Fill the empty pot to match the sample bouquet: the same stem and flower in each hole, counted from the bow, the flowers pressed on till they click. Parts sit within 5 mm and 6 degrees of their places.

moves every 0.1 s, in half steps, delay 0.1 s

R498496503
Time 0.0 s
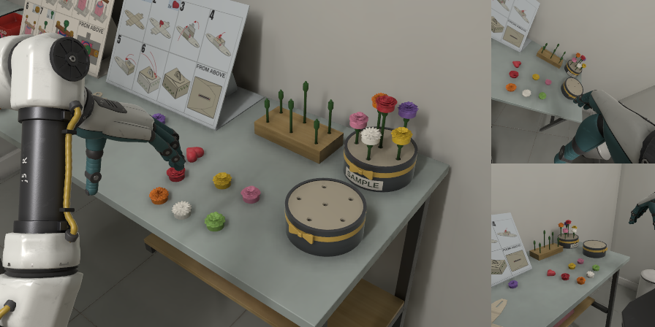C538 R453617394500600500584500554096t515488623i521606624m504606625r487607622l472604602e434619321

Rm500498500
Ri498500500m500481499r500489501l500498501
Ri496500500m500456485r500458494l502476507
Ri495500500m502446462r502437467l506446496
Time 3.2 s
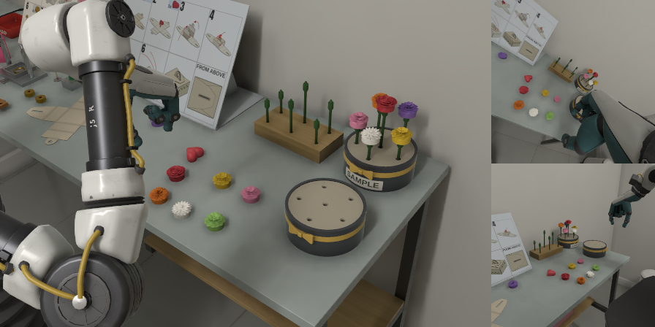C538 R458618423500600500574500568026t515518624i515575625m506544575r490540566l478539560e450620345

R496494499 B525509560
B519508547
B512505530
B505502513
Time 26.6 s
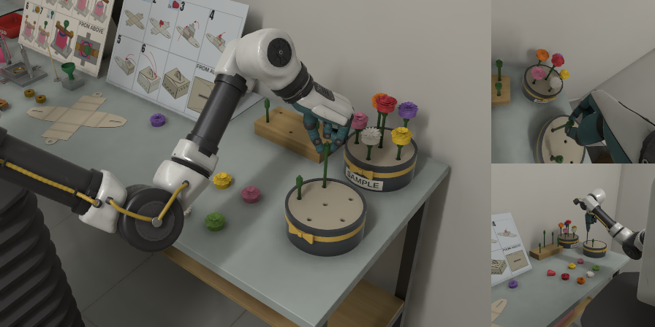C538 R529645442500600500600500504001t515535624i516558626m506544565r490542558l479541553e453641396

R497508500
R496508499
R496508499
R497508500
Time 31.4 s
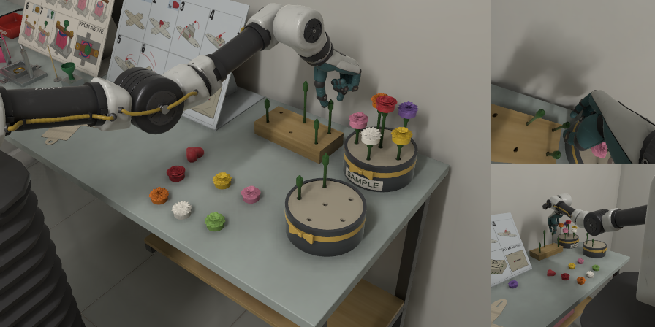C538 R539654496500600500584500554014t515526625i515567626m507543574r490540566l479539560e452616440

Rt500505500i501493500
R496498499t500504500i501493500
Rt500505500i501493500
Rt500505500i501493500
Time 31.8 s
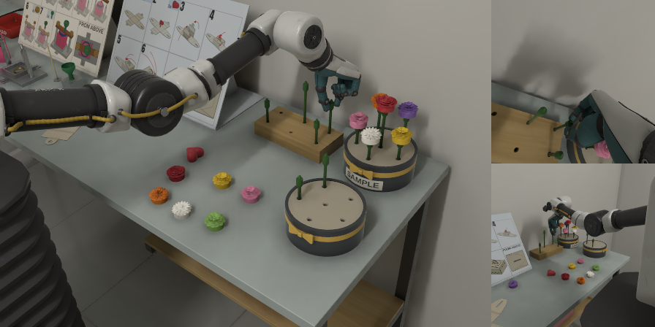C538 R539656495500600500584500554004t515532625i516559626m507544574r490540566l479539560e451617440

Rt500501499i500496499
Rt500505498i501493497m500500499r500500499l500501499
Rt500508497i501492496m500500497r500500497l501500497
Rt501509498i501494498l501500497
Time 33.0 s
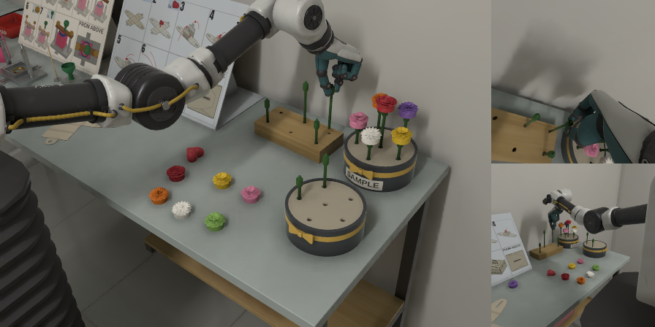C538 R539644495500600500584500554001t515534624i517556626m507544567r491541559l479540553e452614441

R497392483
R496404458
R495440428
R496482402
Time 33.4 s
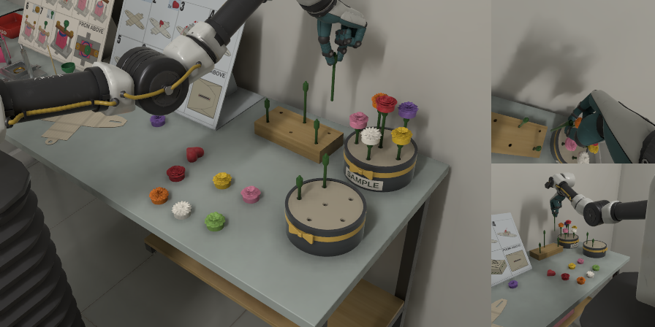C538 R539625490500600500584500554002t515534624i516556626m507545565r490542558l478541552e455607441

R499512388
R498522383
R498522383
R496522384500500500500
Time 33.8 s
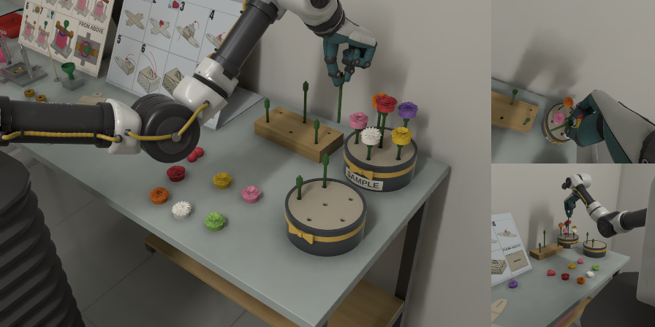C538 R539627468500600500584500554002t515534624i516556626m507545565r490542557l478541552e459620425

R496520384
R496520384
R497520387
R497520397
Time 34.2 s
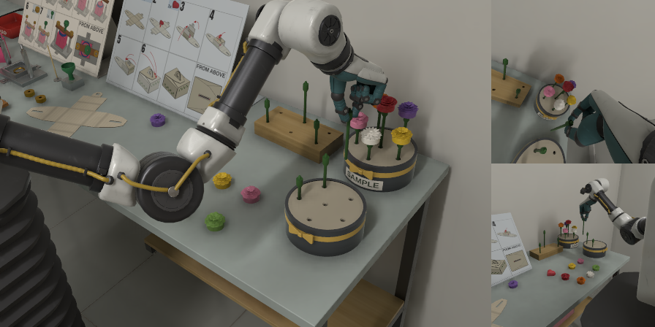C538 R540633444501600500584500554002t515534624i516556626m507545565r490542557l478541552e462627398

R496520419
R497522449
R496520475
R497510490
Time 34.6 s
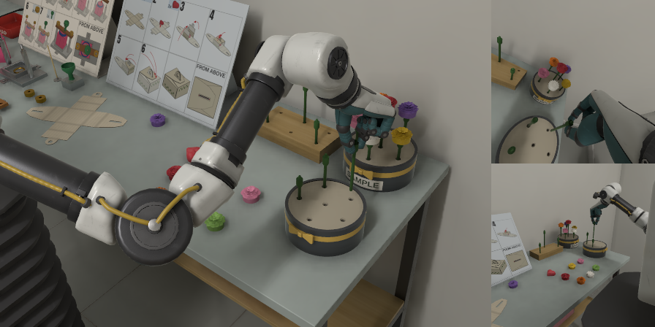C538 R540638430500600500584500554002t515534624i516556626m507545565r490542557l478541552e462623372

hold
hold
Rt502508498i501492498r500501500
R497496500
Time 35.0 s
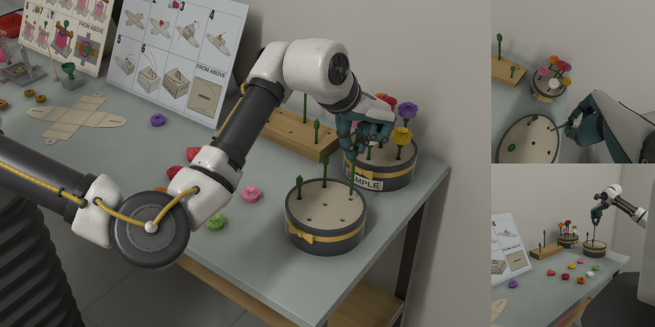C538 R540639429500600500584500554002t515534624i516556626m507545565r490542557l478541552e462622369

R498500503
R498504506
R499506509
R499504509
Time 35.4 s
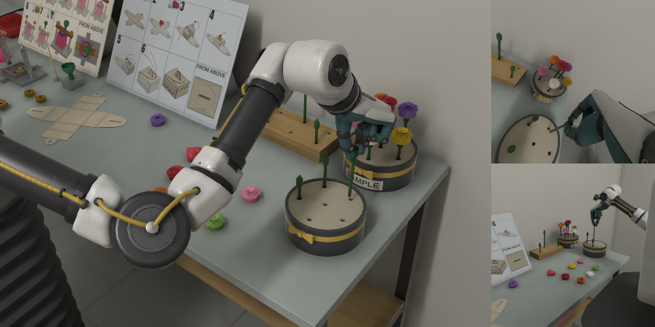C538 R540640430500600500584500554002t516534624i516556626m507545565r490542558l478541552e461623370

R498506506
R498506503
R498508503
R499506502
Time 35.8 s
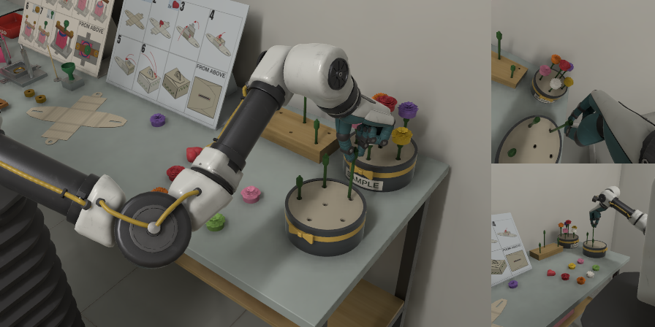C538 R540642431500600500584500554002t516534624i516556626m507545565r490542558l478541552e461625373

R497504500
R497502500
R497502500
R497506500
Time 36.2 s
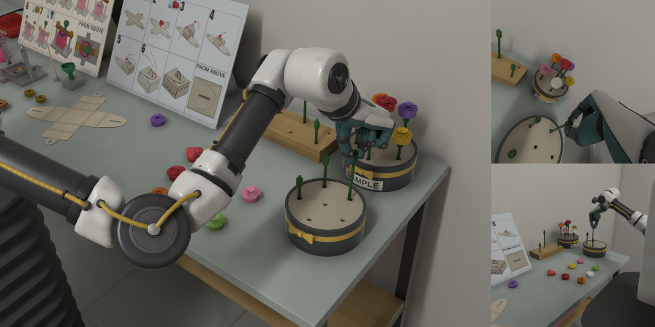C538 R540643432500600500584500554002t516534624i516556626m507545565r490542558l478541552e461626373

R496496499
hold
R498494499
hold
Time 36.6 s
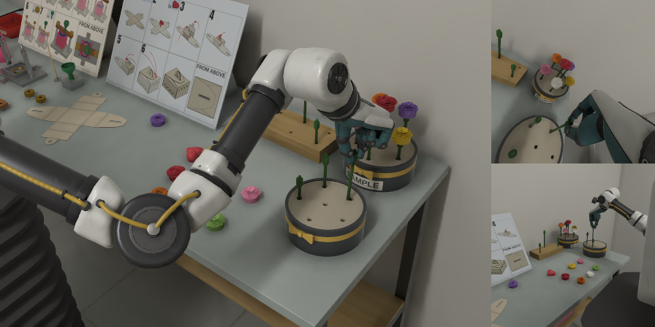C538 R540643432500600500584500554002t516534624i516556626m507545565r490542558l478541552e461626373

hold
hold
R496490499t500506498i501493497
R497484498t499504499i500495498m500499501r500500501l500500501
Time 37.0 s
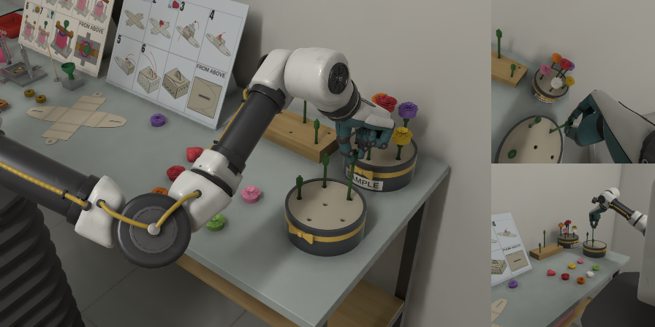C538 R540643432500600500584500554002t516534624i516556626m507545565r490542558l478541552e461626373

R496478492m500499502
R494478488r500499502l501500502
R494482488m500500502
R496486492
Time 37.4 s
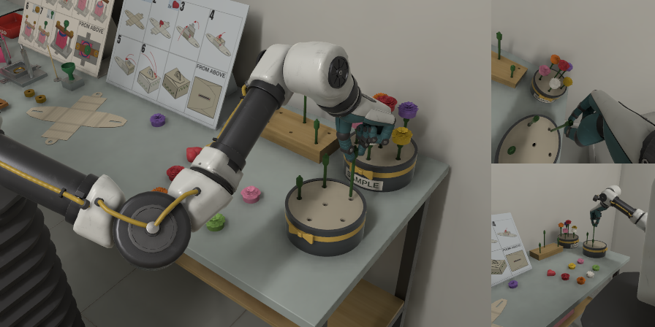C538 R540640430500600500584500554002t515533625i516556626m507544567r490542559l479541554e461624371

hold
R497494500
hold
hold
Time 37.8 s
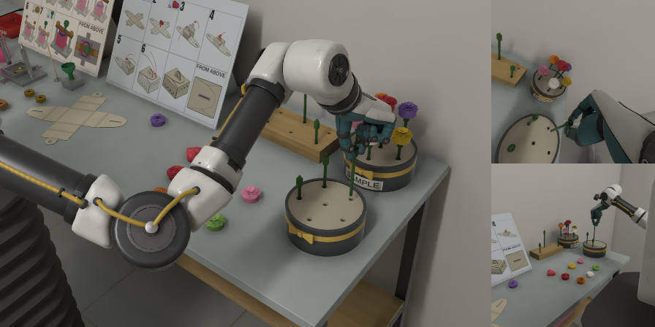C538 R540639429500600500584500554002t515533625i516556626m507544568r490541560l479541554e461623370

hold
R497498500
R498500503
R497504508
R497506510
R499506509
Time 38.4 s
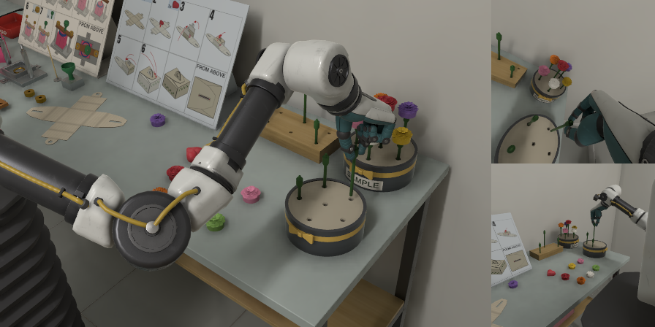C538 R540640430500600500584500554002t515533625i516556626m507544568r490541560l479541554e461624371

R499506504
R498506503
R498504503
R497502500
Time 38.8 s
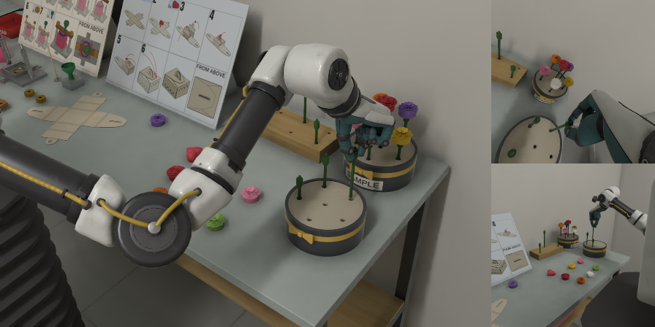C538 R540642431500600500584500554002t515533625i516556626m507544568r490541560l479541554e461625373

R497500500
R497500498
R497500500
R497500500
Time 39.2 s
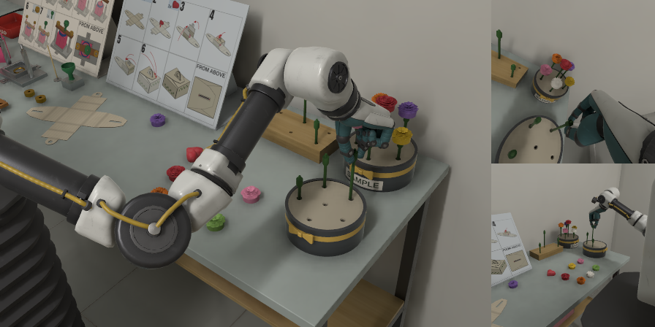C538 R540643432500600500584500554002t515533625i516556626m507544568r490541560l479541554e461626373

R497502500
hold
R497502498
R498504499
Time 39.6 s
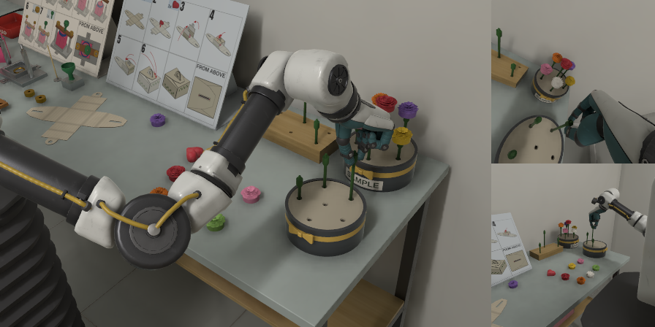C538 R540644432500600500584500554002t515533625i516556626m507544568r490541560l479541554e461626373

R497506500
R497508500
R497508500
R497508500
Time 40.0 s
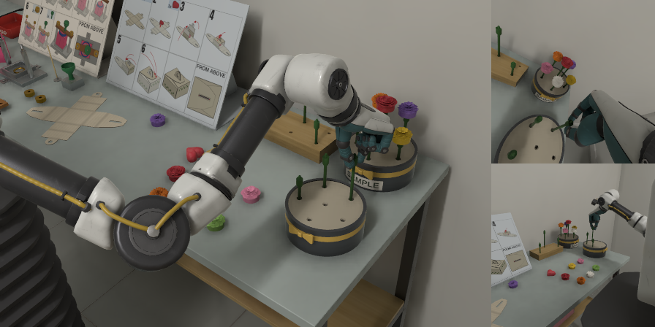C538 R540646432500600500584500554002t515533625i516556626m507544568r490541560l479541554e460627373

R497508500
R497508500
R497508500
R497508500
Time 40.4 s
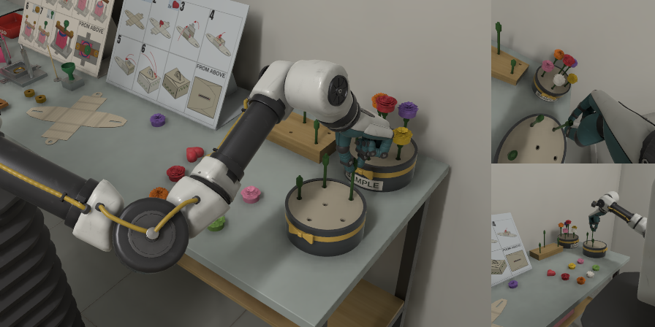C538 R540648432500600500584500554002t515533625i516556626m507544568r490541560l479541554e460628373

R497510498
R497508498
R497508500
R497508500
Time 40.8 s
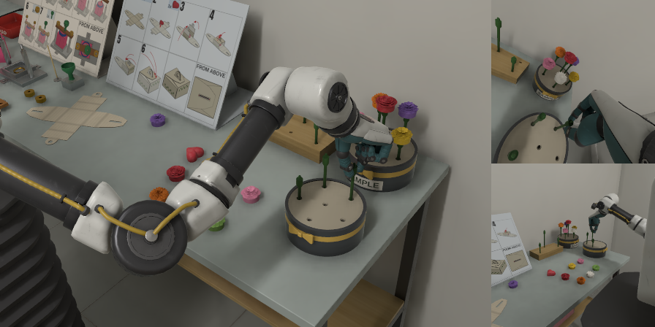C538 R540651432500600500584500554002t515533625i516556626m507544568r490541560l479541554e459629372

R497508500
R497496500
R497494500
hold
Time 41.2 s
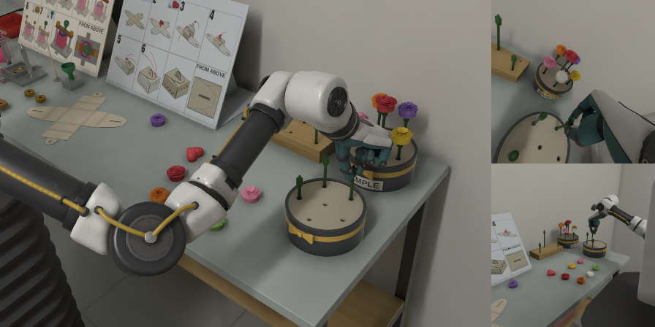C538 R540652432500600500584500554002t515533625i516556626m507544568r490541560l479541554e459630373

Rt501506498r500500501l500499501
hold
hold
Ri501496499
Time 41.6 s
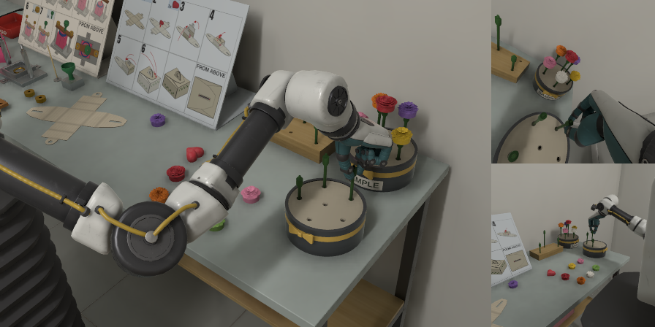C538 R540652432500600500584500554001t515534624i516556626m507544568r490541561l478540555e459630373

Rt500502500i500498500
R496490499t500499500i500500499
R496472499t500497500i500502500
R497452500t500496500i499504500
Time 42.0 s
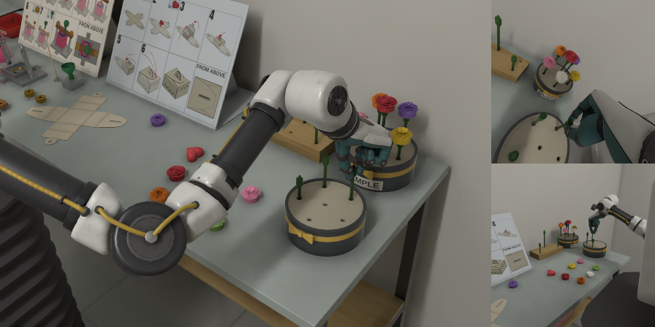C538 R540652432500600500584500554002t515533625i516557626m507544568r490541561l478540555e459629373

R498436503500496500500t500489500i499514500m500500502r500500501l500500501
R494432515500492500500i499515500r500499503l500500502
R487456550500482500500m500500502l501499503
R481490585500470500500m500500502r500499503
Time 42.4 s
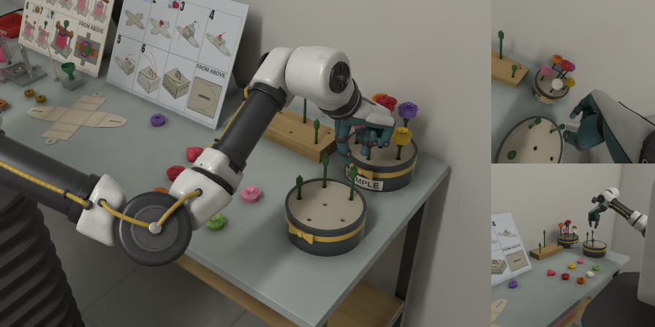C538 R540641433500600500583500556018t515524625i515568626m507544570r490541562l478540556e461626375

R479512605500464500500r500500502l500500502
R479516605498462499500m499500504r500500502
R478518603500462500500m499500502l500500501
R477518601500460500500m500500502
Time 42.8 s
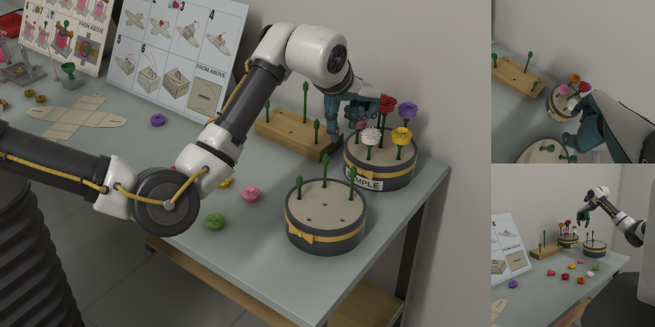C538 R537642452500600500568500573023t515521624i515573626m506544572r490540565l478539559e461630396

R477520601501460498500
R478520603501462498500
R480520596501466498500
R481518585500472500500
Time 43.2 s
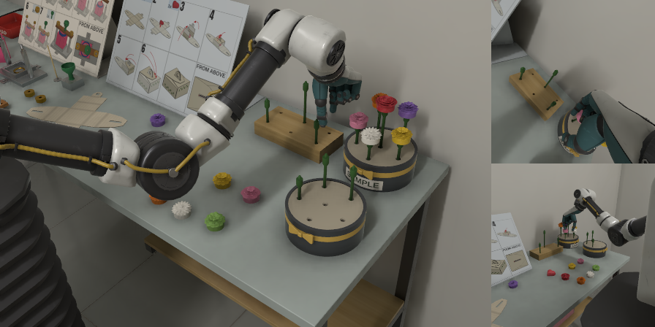C538 R533647473500600500545500589023t515521624i515574626m506544574r490540566l478539559e459628415

R485522558500480500500
R490522535501488498500
R495514511
hold
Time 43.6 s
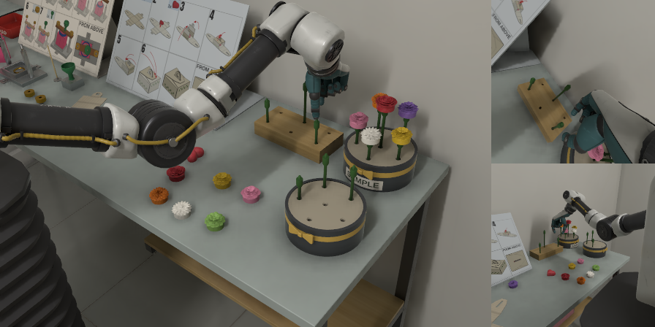C538 R530652486500600500530500595023t515521624i515574626m507544574r490540566l478539559e457623426

R497498498500500500500
hold
R497496500
hold
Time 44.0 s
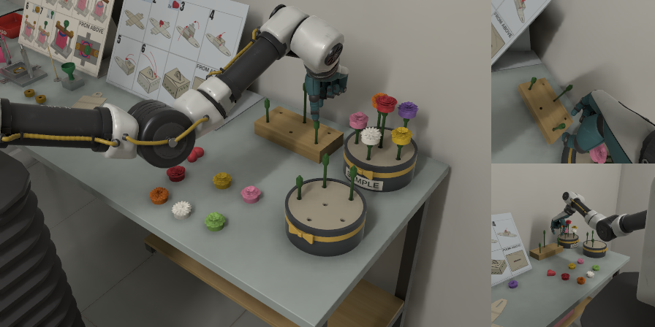C538 R530653486500600500530500595023t515521624i515574626m507544574r490540566l478539559e457623426

hold
R496516499t500505500i500493500
R494534501
R493542500t500505500i500493500
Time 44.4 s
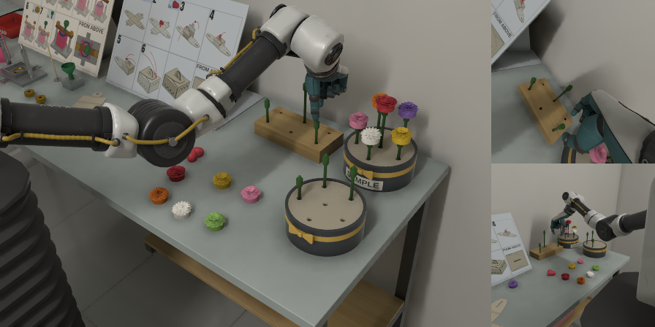C538 R530654487500600500530500595021t515522624i515572626m507544574r490540566l478539559e457623426

R496532499t500504500i500493500
R496518499t500504500i501493500
R496506499t500504500i501493500
Rt500504500i501493500
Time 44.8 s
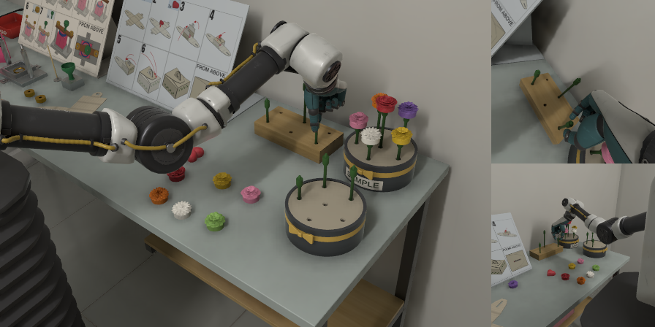C538 R530662487500600500530500595010t515528624i515562626m507544574r490540566l478539559e456626426

Rt500505500i501493500
Rt500505500i501493499
Rt500501500i500496499
Rt501506498i501493497m500500499r500500499l501500499
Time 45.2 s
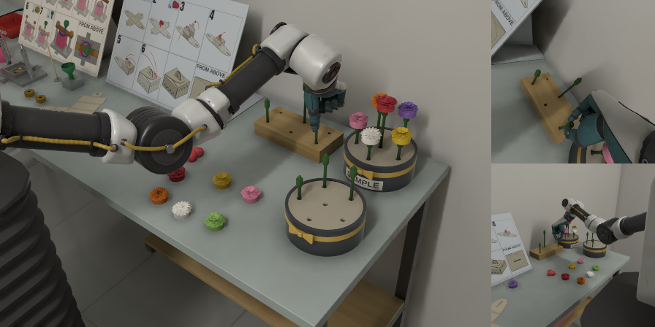C538 R530662487500600500530500595003t515532625i516556626m507544574r490540566l478539559e455626426

Rt501508497i501492497m500500497r500500497l501500497
Rt501510497i502491497
Rm500500497r500500497l501500497
Rt500508498m500500497r500500497
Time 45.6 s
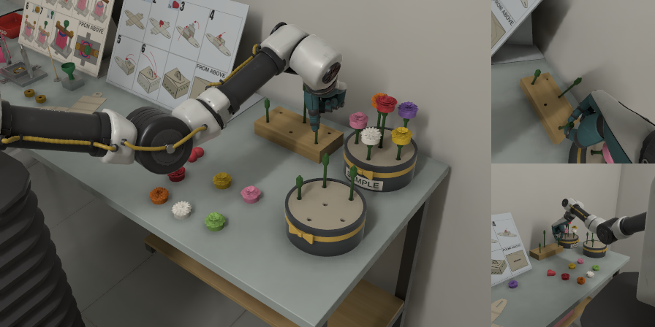C538 R530662487500600500530500595002t515532624i516555626m507544572r490540564l479539557e455626426

R498484499i501491497m500500497r500500497l500500498
R498464499
R497440498t501508498m500500497r500501497l500501498
R493426495500498500500
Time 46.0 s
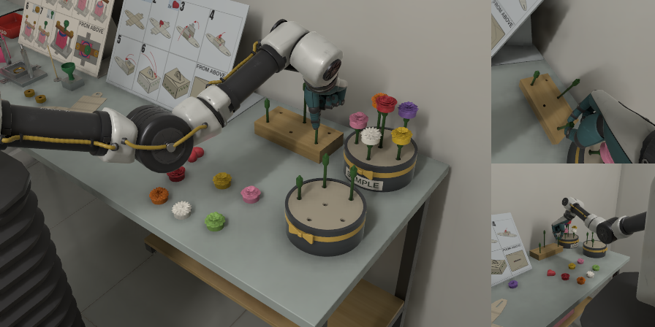C538 R530659487500600500530500595002t515532624i517554626m507544568r490540560l479539555e456625426

R483424478500492500500
R465434446500482500500m500501498r499501499l500501499
R453450415500476500500
R450456398500472500500
